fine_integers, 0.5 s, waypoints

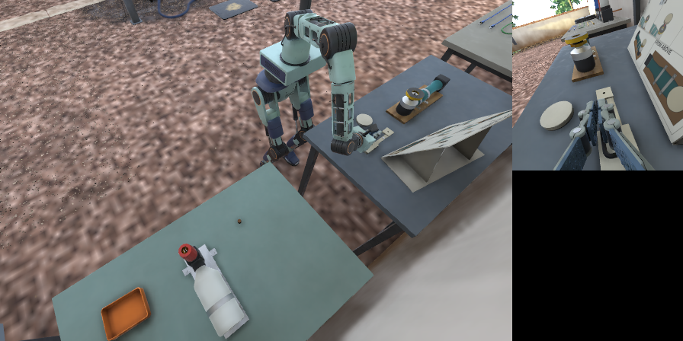R 532 67 878, 0 92 -38, 100 0 0, 4. Base. Camera 780 -755 1690, -43 29 -86, 59 81 -2
53215,6654,87833,-14964,-14891,-9962,420,0,0,0

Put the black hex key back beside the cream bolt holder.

53094,6836,85989,-14924,-14992,-10041,0,-1,4,-1
